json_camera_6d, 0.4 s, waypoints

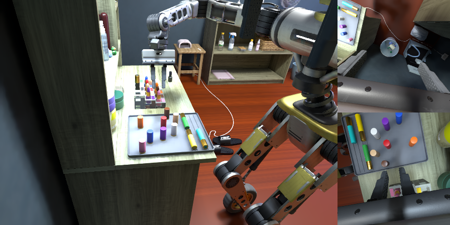R -36 -99 791, 1 98 19, -99 4 -16, 24. L 134 -89 271, -5 85 53, 33 52 -79, 110. Base. Camera 469, 5 -85 -53
{"right": {"position": [-0.036, -0.099, 0.791], "rotation": [0.161, 0.186, -0.969, -0.987, 0.037, -0.157], "gripper": 0.024}, "left": {"position": [0.134, -0.089, 0.271], "rotation": [0.944, -0.135, 0.301, 0.327, 0.516, -0.792], "gripper": 0.110}, "base": [0.000, 0.000, 0.000]}

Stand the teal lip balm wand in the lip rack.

{"right": {"position": [0.043, -0.011, 0.736], "rotation": [0.149, 0.590, -0.793, -0.987, 0.037, -0.158], "gripper": 0.024}, "left": {"position": [0.135, -0.089, 0.271], "rotation": [0.944, -0.135, 0.301, 0.327, 0.517, -0.791], "gripper": 0.110}, "base": [0.000, 0.000, 0.000]}
